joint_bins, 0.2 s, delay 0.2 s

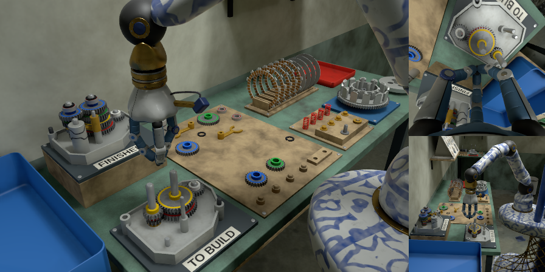R joints -41 28 20 91 -11 62 -48, 334 404 144, 0 0 -100, -37 93 0, 4, tips 0 -9 146, 9 4 146, -10 6 146. Torso joints 498. Base. Camera -231 552 528, 79 -34 -51, -42 -91 -3

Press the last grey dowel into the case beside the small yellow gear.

117 146 127 113 122 126 135 10 128 128 128 127 129 128 128 128 128 128 128 128 128
